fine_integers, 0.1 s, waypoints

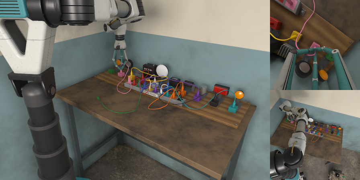R 702 -185 73, 1 1 -100, 47 88 1, 1, tips 0 -5 199, 6 3 199, -8 5 199. Base. Camera -655 -488 608, 88 13 -46, 14 -99 -1
70189,-18473,7293,7595,30455,222,106,0,-521,19914,551,258,19873,-776,549,19873,0,0,0

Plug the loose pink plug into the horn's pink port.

70144,-18482,7451,7595,30539,145,47,0,375,19630,-392,-243,19533,236,-165,19545,-17,-1,0
